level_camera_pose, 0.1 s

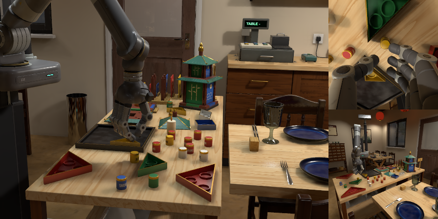R -99 414 1284, -1 100 0, -81 0 -59, 18, tips 0 -21 175, 30 20 178, 0 20 178, -30 20 178. Base. Camera 515, 0 25 97, 100 -2 0
R475604571499600500419500441018t500500500i500500500m500500500r500500500 B500500500

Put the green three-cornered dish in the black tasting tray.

R479604563500600500406500466018t500499500r500501500
